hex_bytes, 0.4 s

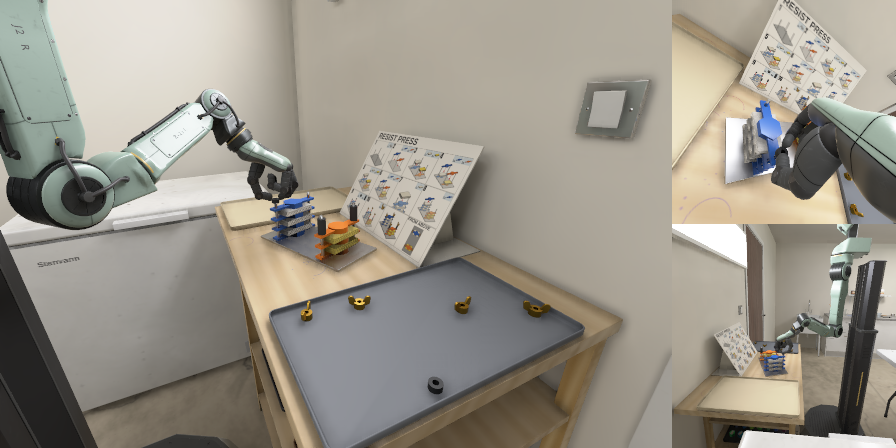R -161 251 799, 0 100 0, 98 0 18, 5, tips 22 38 129, 24 70 131, 8 54 78, -13 50 69. Base. Camera 373, -1 37 93, 100 2 0

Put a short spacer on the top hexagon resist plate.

7F5801855800800800FFF800800800800800800800800800800800800800800800
